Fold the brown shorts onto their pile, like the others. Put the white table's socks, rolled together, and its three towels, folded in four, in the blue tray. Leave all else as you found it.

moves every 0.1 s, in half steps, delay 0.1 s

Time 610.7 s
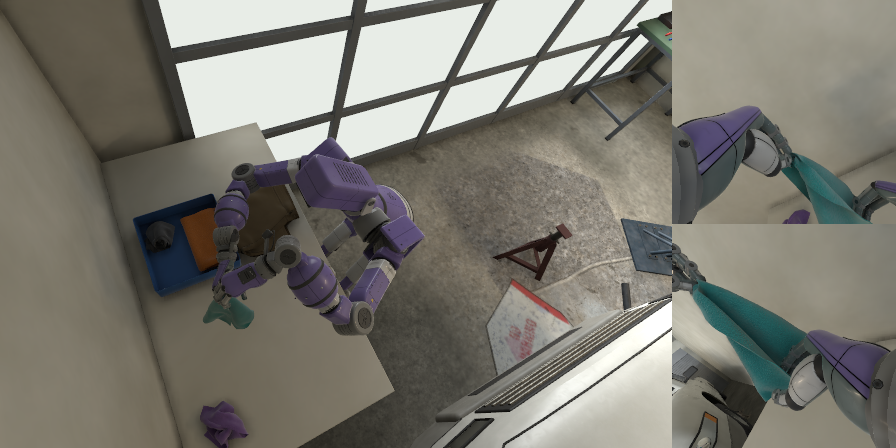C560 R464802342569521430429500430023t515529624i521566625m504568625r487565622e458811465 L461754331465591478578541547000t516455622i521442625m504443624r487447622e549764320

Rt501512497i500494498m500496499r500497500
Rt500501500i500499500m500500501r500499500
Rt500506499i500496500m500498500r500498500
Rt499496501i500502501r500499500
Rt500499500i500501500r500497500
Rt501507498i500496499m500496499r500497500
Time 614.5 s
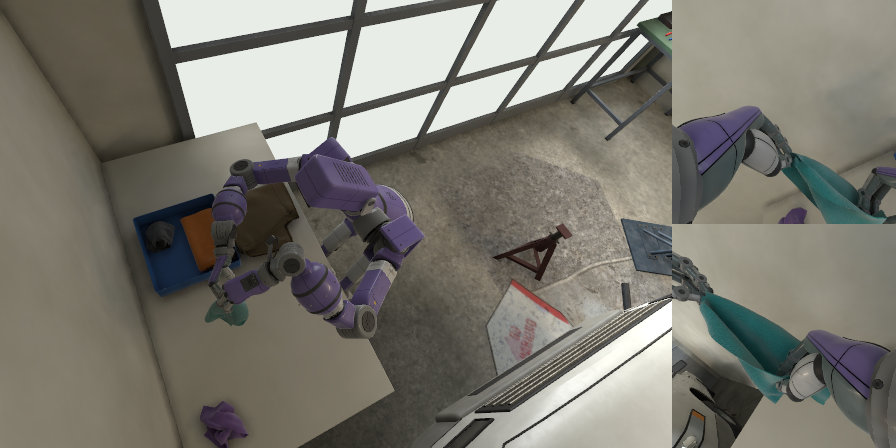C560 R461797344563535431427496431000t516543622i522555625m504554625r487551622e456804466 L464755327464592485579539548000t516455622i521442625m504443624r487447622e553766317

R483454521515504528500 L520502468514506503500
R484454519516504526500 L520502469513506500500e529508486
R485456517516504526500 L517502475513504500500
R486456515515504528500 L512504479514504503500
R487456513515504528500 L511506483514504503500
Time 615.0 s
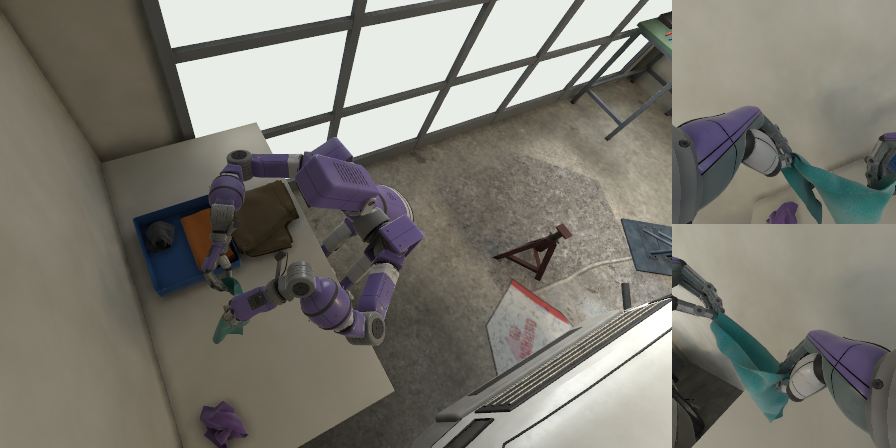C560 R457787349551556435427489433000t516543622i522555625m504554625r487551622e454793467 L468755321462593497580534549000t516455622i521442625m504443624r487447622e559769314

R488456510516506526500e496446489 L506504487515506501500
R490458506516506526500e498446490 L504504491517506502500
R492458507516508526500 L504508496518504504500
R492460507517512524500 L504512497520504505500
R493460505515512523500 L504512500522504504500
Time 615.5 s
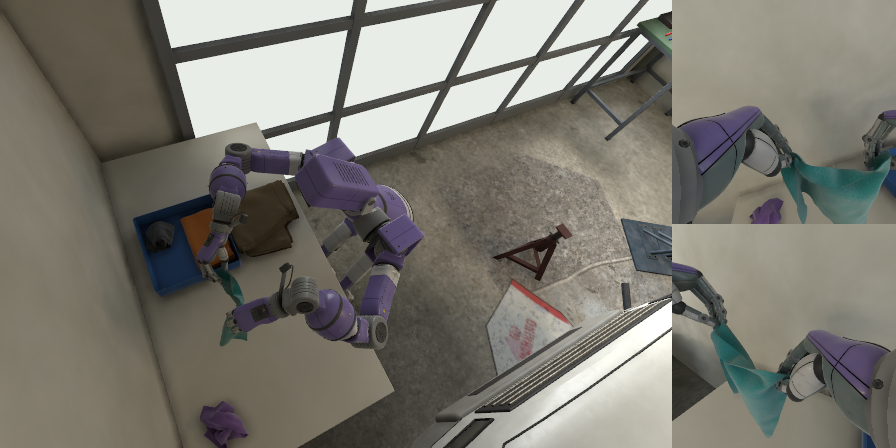C560 R453776352532575442426481435000t516544622i522555625m504554625r487551622e453780464 L469757319460591513582529550000t516455622i521442625m504443624r487447622e562772313

R493458505515512523500 L504516500522504504500
R494460504517512524500 L506518501521506506500
R494460504517512524500 L509522500521506503500
R494460504516512526500 L511524501522506504500
R492462503516512526500 L510526503522504504500
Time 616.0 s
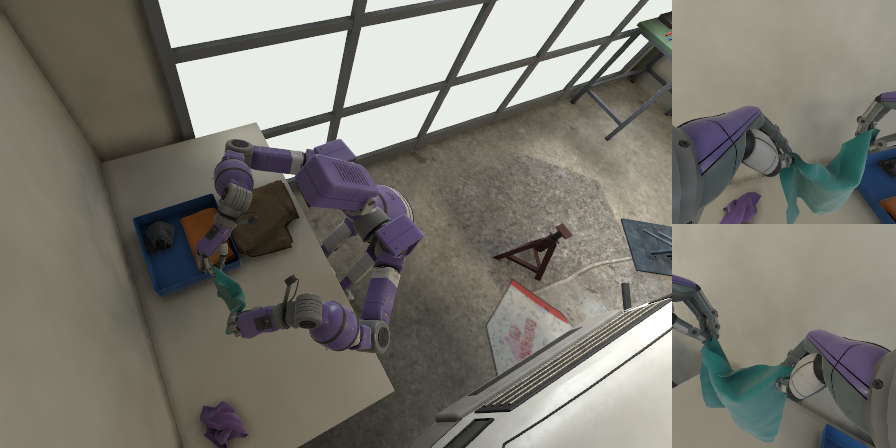C560 R450766353508587452424474440000t516544622i522555625m504554625r487551622e454768459 L471761320457585532583522551000t516455622i521442625m504444624r487447622e565779311

R494462499517514524500 L509528504522504504500
R496462498515514523500 L510528503522504504500
R496464498515512523500 L510530503521506506500
R496464498515512523500e522452478 L509530504520506505500
R497472496514510518500 L507526504516504504500
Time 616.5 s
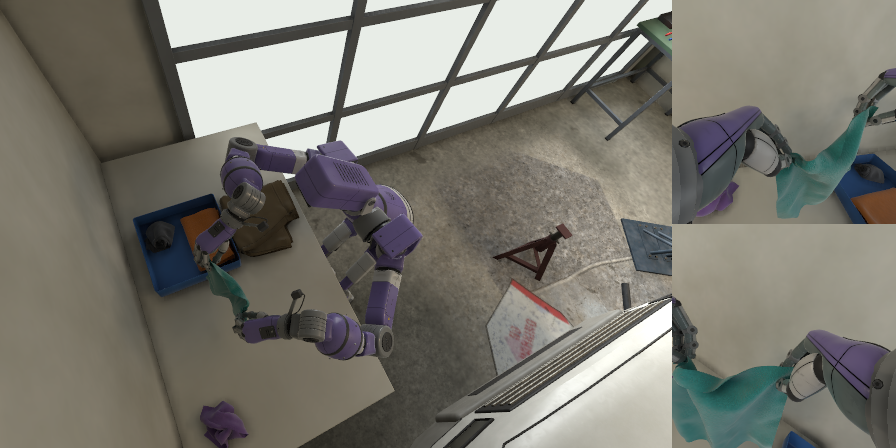C560 R448757354484592465424466444000t516544622i522555625m504554625r487551622e458756451 L474768321455574550584516551000t516455622i521442625m504444624r487447622e570788310

R499480497509506513500 L505516503513502502500
L504508502
R498498499
hold
hold
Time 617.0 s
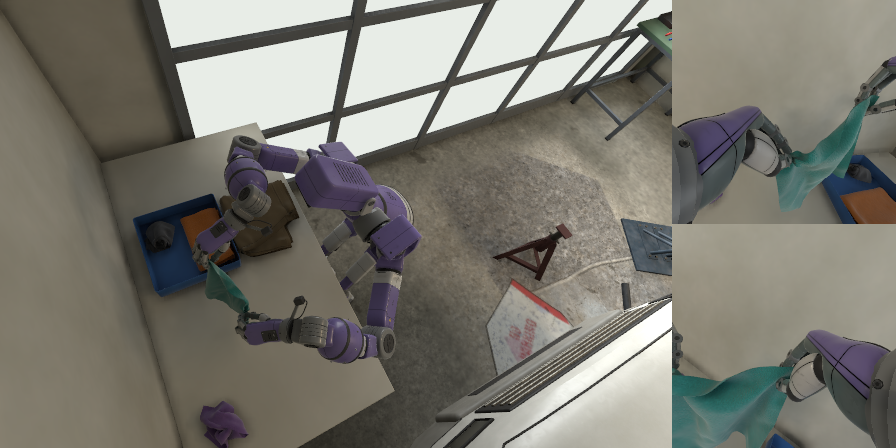C560 R447754354476593471425463445000t516544622i522555625m504554625r487551622e461751448 L475771322455570556585514551000t516455622i521442625m504444624r487447622e573792309

hold
hold
hold
L500500500502500501500t502485493i499511496m500504499
L500502500t501487495i499510497m500503499
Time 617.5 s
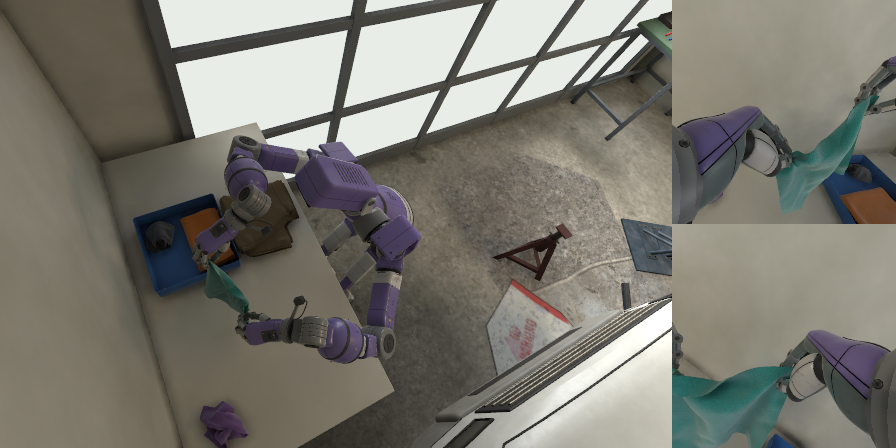C560 R447754354476593471425463445000t516544622i522555625m504554625r487551622e461751448 L475771322455570556585514551000t516455622i521442625m504444624r487447622e573792309

L500504500504500500500t501493497i500507498m500501500r500498500
L500504500506502501500t500503500i500502499m500498500r500495500
L499506497508502502500t500515502i500493500m500491501r500489500
L499508497508500502500t500510502i500497501m500496501r500495500
L500510500506500501500t500512502i500493501m500494501r500493500
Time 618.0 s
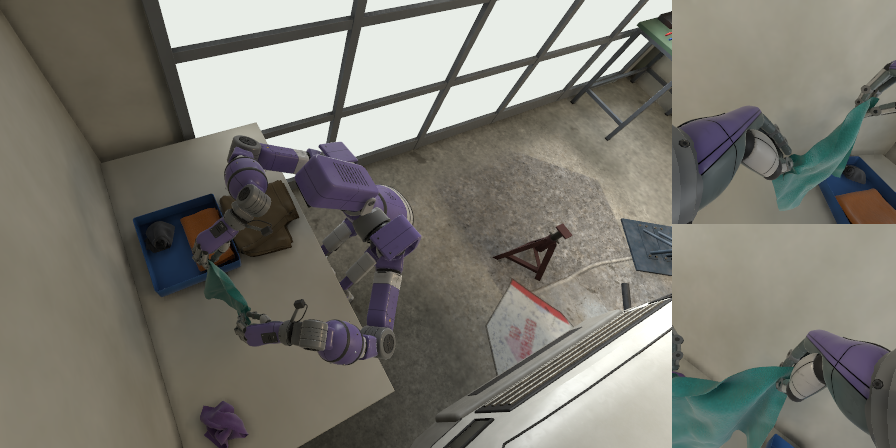C560 R447754354476593471425463445000t516544622i522555625m504554625r487551622e461751448 L474772322455566560585512551010t515464624i521440625m504438625r487439622e573793310

L503514499508502502500t500505500i500497500m500498500r500497500
L509522487515504505500t500508500i500492500m500493500r500492500
L517528470521504506500t500501500i500499500m500499500r500499500
L522540464526506506500t500505500i500495500m500495500r500495500e535532502
L524546465525506508500t500502500i500498500m500498500r500498500
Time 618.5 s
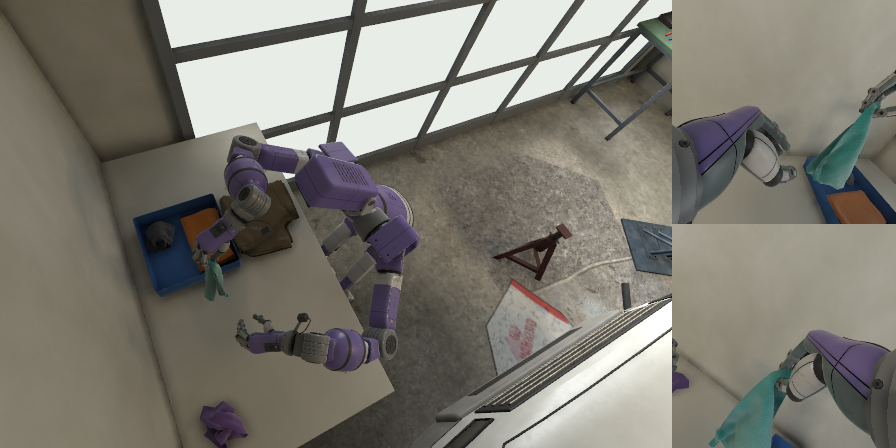C560 R447754354476593471425463445000t516544622i522555625m504554625r487551622e461751448 L477777319454556569586508550025t515473624i521433625m504433625r487433622e577799310

L516554477525506508500t500508500i500492500m500492500r500492500
L505558489523506507500t500502500i500498500m500498500r500498500
L498564499524506505500t500506500i500494500m500494500r500494500
L494564504522506504500t500502500i500499500m500498500r500499500
L491564509521506506500t500504500i500497500m500497500r500497500
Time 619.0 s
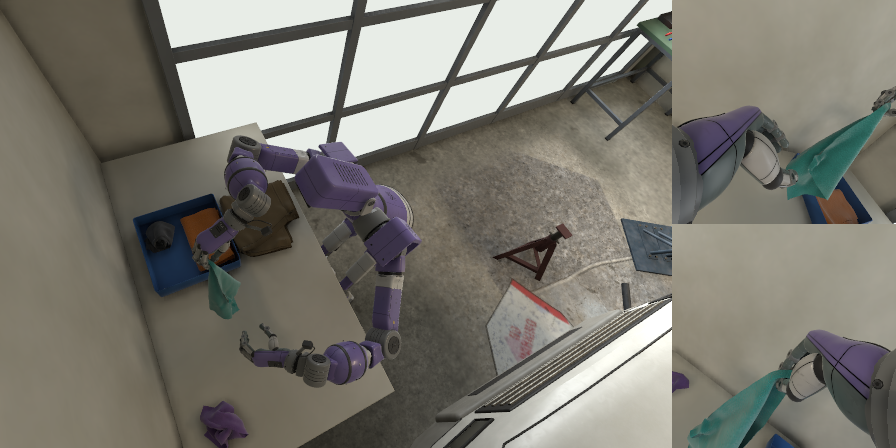C560 R447754354476592471425463445000t516544622i522555625m504554625r487551622e461751448 L479791315456537582588503547039t515480624i521425626m504426625r487425622e583810312

L490558511519504507500
L492546512513504504500
L494530508508502502500
L497516505
hold
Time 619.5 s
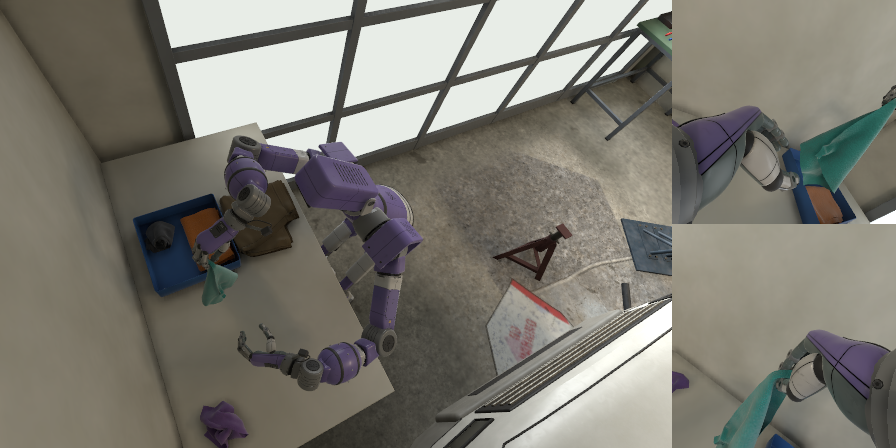C560 R447754354476593471425463445000t516544622i522555625m504554625r487551622e461751448 L477802318457525587590501544044t515483624i521424626m504424625r487423622e582820317

L500500500
hold
hold
hold
hold
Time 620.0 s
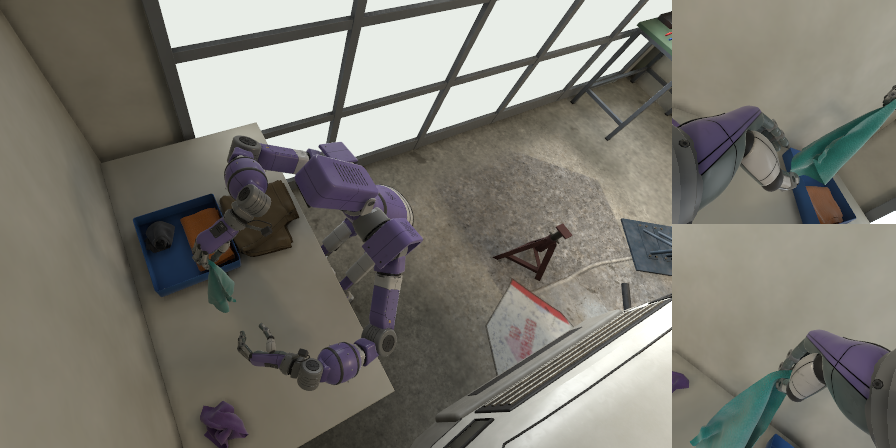C560 R447754354476593471425463445000t516544622i522555625m504554625r487551622e461751448 L477803318457525587590501544044t515483624i521424626m504424625r487423622e582820317

hold
hold
hold
hold
hold
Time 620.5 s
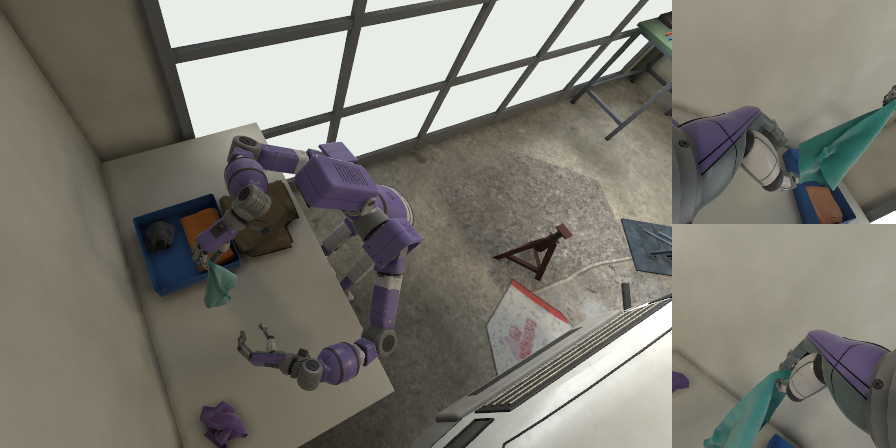C560 R447754354476593471425463445000t516544622i522555625m504554625r487551622e461751448 L477803318457525587590501544044t515483624i521424626m504424625r487423622e582820317

hold
hold
hold
hold
hold
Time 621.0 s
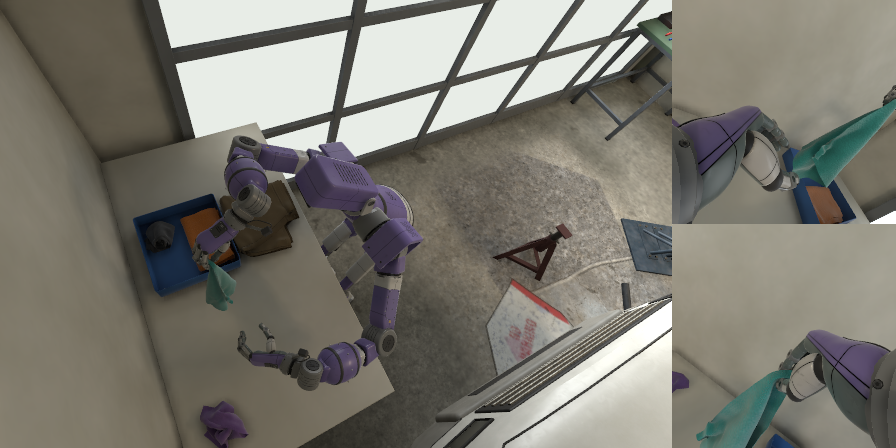C560 R447754354476593471425463445000t516544622i522555625m504554625r487551622e461751448 L477803318457525587590501544044t515483624i521424626m504424625r487423622e582820317

hold
hold
hold
hold
hold
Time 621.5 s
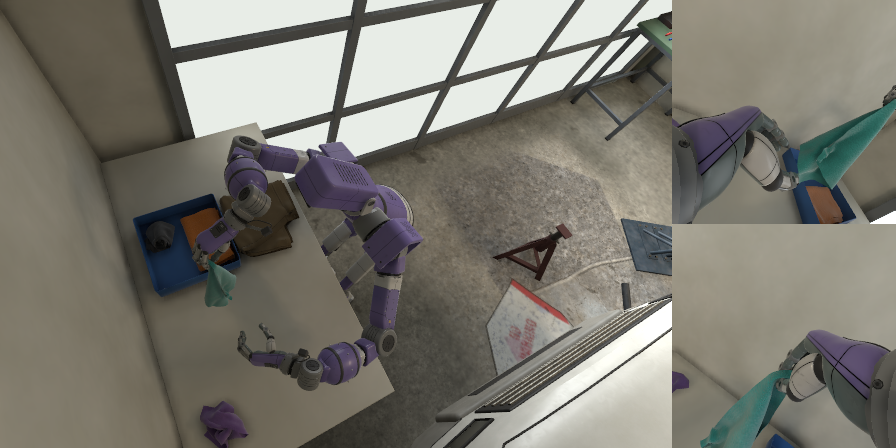C560 R447754354476593471425463445000t516544622i522555625m504554625r487551622e461751448 L477803318457525587590501544044t515483624i521424626m504424625r487423622e582820317

hold
hold
hold
hold
hold
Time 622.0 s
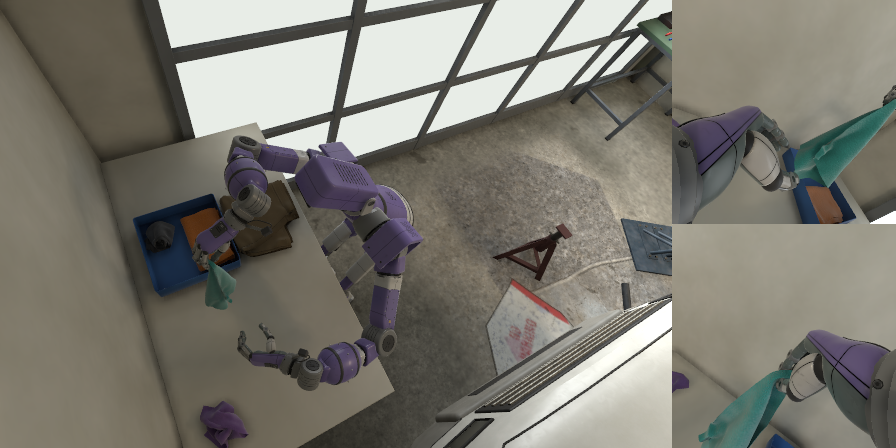C560 R447754354476593471425463445000t516544622i522555625m504554625r487551622e461751448 L477803318457525587590501544044t515483624i521424626m504424625r487423622e582820317

hold
hold
hold
hold
hold
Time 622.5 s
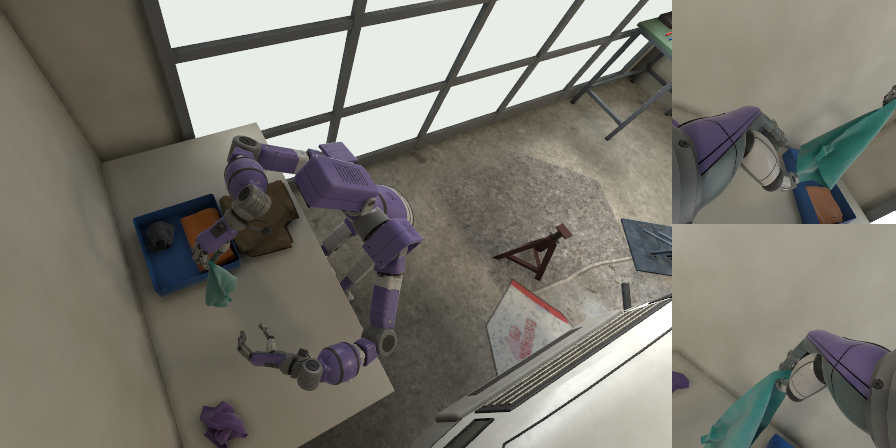C560 R447754354476593471425463445000t516544622i522555625m504554625r487551622e461751448 L477803318457525587590501544044t515483624i521424626m504424625r487423622e582820317

hold
hold
hold
hold
hold
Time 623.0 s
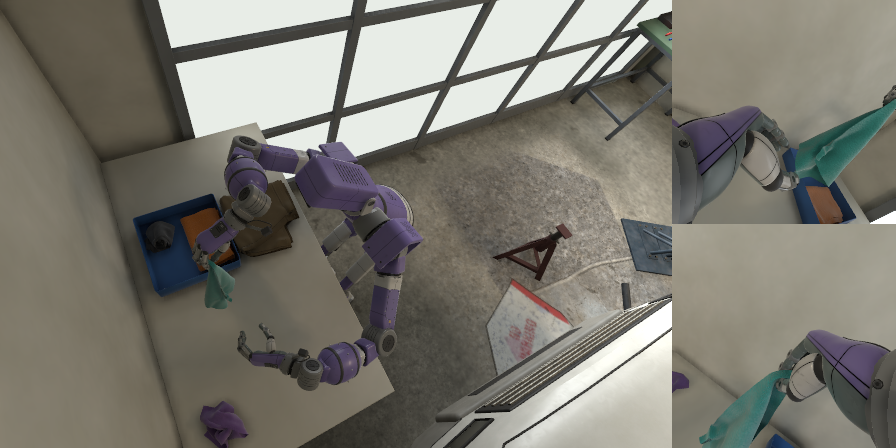C560 R447754354476593471425463445000t516544622i522555625m504554625r487551622e461751448 L477803318457525587590501544044t515483624i521424626m504424625r487423622e582820317

hold
hold
hold
hold
hold
